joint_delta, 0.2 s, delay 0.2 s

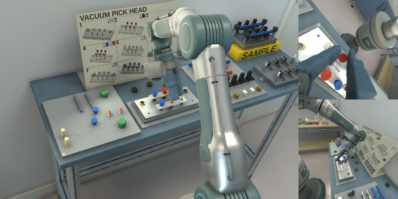R joints 15 42 82 -11 95 -45, 484 -175 78, -65 -2 -76, -42 84 33, 21. Torso joints 104. Camera -151 403 824, 60 -44 -67, -51 -86 11

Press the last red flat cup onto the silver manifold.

R498500499501501502493
